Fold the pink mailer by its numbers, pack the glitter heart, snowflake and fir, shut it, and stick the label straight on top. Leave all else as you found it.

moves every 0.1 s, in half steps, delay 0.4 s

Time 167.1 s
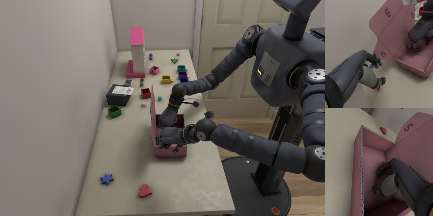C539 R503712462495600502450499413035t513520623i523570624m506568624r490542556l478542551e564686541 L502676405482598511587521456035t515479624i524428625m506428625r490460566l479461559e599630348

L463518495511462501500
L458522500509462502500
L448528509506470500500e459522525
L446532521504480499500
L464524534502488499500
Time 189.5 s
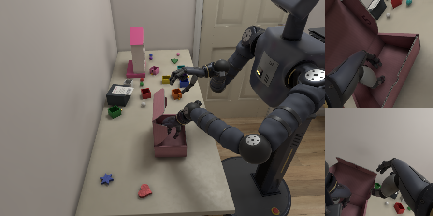C539 R515654479436573476424436507055t515512624i524581625m506582625r490540566l479539560e576693544 L506704453498600496585500448033t515477624i523428625m506429625r490460564l479461558e569643374

R508502512501506496500 L502482499
R515504523502510491500e497500497 L502468501
R511504515e469482522 L502474499
R504502505e439460548
Re427446556
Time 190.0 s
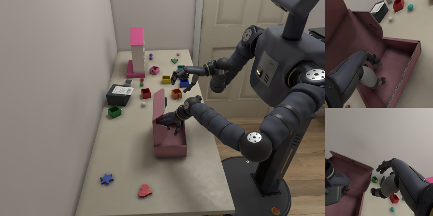C539 R516655483439577480421440511055t515512624i524581625m506582625r490540566l479539560e576693543 L505699453498600496585500448036t515479625i523427625m506428625r490460566l479461560e569641373

Re430438552
Re434434545
Re437428542
Re441426534
Re448426528
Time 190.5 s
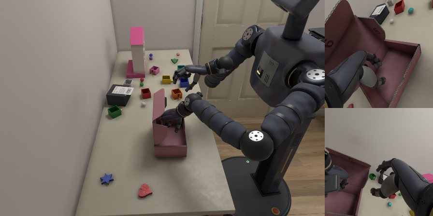C539 R518656486441579483419443514055t515512624i524581625m506582625r490540566l479539560e566686551 L506695452498600495585500448036t515479625i523427625m506428625r490460566l479461560e569638373

Re453424523
Re456422520
Re460420514
Re464420511
Re468418505
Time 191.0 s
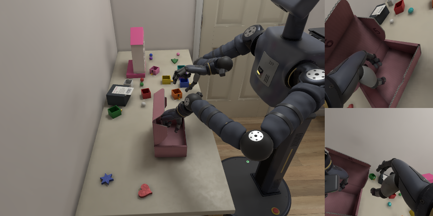C539 R518656486441579483419443514055t515512624i524581625m506582625r490540566l479539560e550667561 L506695453498600495585500448036t515479625i523427625m506428625r490460566l479461560e569638373

Re471418502
Re475416499
Re478416496
Re482414489
Re485414486
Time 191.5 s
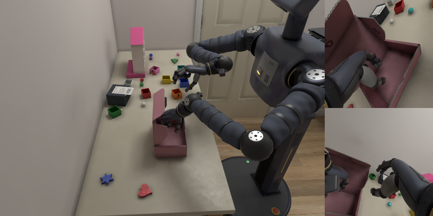C539 R518656486441579483419443514055t515512624i524581625m506582625r490540566l479539560e540646565 L506695453498600495585500448036t515479625i523427625m506428625r490460566l479461560e569638373

Re490414480 Le500500500
Re494414475
Re498416473
Re503412468
Re507410462
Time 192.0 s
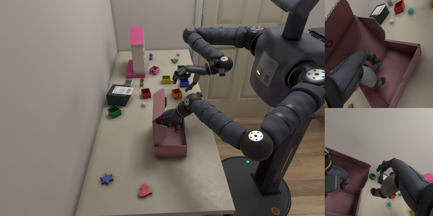C539 R518656486441579483419443514055t515512624i524581625m506582625r490540566l479539560e534623563 L506695453498600495585500448036t515479625i523427625m506428625r490460566l479461560e569638373

Re512410457
R505504509503504495500e514426464 L511494495t500506500i500494500m500494500
R511512530504516484500e510464493 L533478479501498502500t500512500i500488500m500488500
R517520549505524475500e506498521 L549464462501496502500
R519524555506526471500e504510534 L553460446501494502500
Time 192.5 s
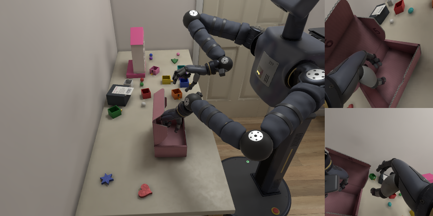C539 R518656486441579483419443514055t515512624i524581625m506582625r490540566l479539560e534600556 L506695453498600495585500448036t515479625i523427625m506428625r490460566l479461560e569638373

R517526557506526471500e505512536 L549462435502490501500
R515526556506528473500e505512536 L546466423502486501500
R515524556506528473500e508512539 L535472414505482503500
R515526558506526471500e513510542 L517482405506478505500
R514528560505526474500 L496496403506478505500
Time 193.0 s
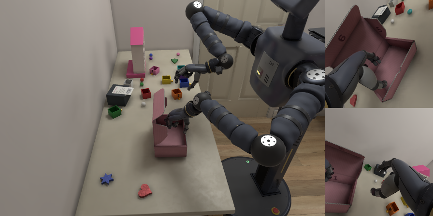C539 R522660495452588493414455525055t515512624i524581625m506582625r490540566l479539560e537592555 L514688445496600496587501450059t515490625i523416625m506416625r490460566l479461560e576635364

R513530565506524477500 L467514412503486503500
R512526555505518482500 L443522421502492501500
R507514529501508489500 L430514429501490496500
L430502435500486494500
R500500500 L434494441500482494500e467492514
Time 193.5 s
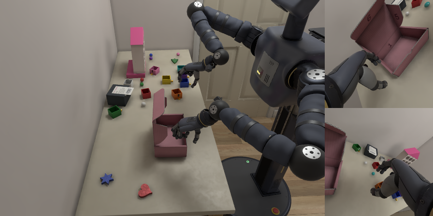C539 R527667511476597506414476545055t515512624i524581625m506582625r490540566l479539560e539595567 L520682422493600500594507466060t515491625i523416625m506416625r490460566l479461560e596631350

L435492444500480494500e467490514
L436492448499482496500e465492517
L437494452499486498500
L440498453499488498500
L444504454499490498500
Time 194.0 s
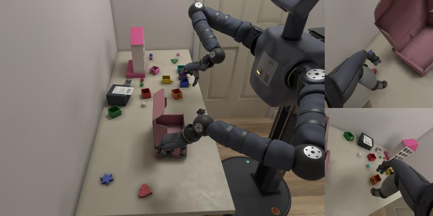C539 R529671518485599508416483551055t515512624i524581625m506582625r490540566l479539560e542597573 L503685403496600500597504477060t515491625i523416625m506416625r490460566l479461560e594630351

L447512456
L453522462500496500500
L465538473
L476540484
L489524493
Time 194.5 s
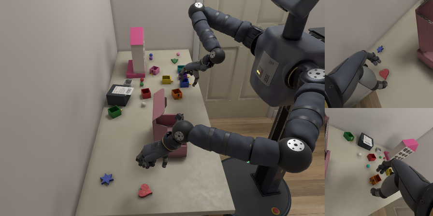C539 R529671518485599509416483551055t515512624i524581625m506582625r490540566l479539560e542597573 L487684390500600500599500490060t515491625i523416625m506416625r490460566l479461560e585630356

hold
L502500499
hold
hold
hold
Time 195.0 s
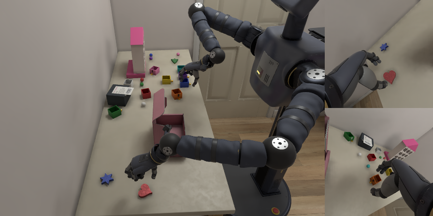C539 R529671518485599509416483551055t515512624i524581625m506582625r490540566l479539560e542597573 L478692384500600500600500492060t515491625i523416625m506416625r490460566l479461560e579634361

R502498499 L502498501
R504496501 L505494503
R505496503 L505494503
R502498501 L504496501
hold
hold
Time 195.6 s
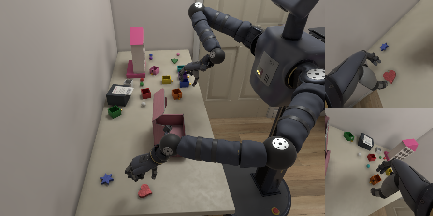C539 R529671518485599509416483551055t515512624i524581625m506582625r490540566l479539560e542597573 L478692384500600500600500492060t515491625i523416625m506416625r490460566l479461560e579634361

L499518496t500501500i500499500m500499500
L498534494
L498546494e494510506
L496548495e492514509
L497550497
